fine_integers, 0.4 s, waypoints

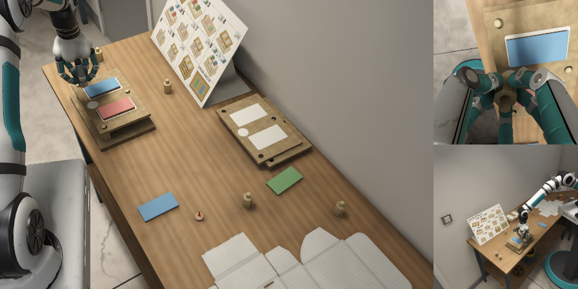R 122 640 158, 0 -1 -100, 75 -66 1, 22, tips 0 -19 146, 17 -6 147, 11 15 146, -11 15 146, -18 -6 146. Base. Camera 306 -334 984, 15 62 -77, 98 -19 4
12179,63997,15816,28510,12966,-93,2152,0,-1884,14649,1740,-585,14653,1089,1486,14644,-1125,1533,14614,-1829,-604,14635,0,0,0

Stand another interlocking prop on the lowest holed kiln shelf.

9464,70538,14984,28669,12810,-117,691,0,-848,14099,206,-88,13741,189,287,13844,-219,233,13806,-296,-111,13778,-9,11,-1
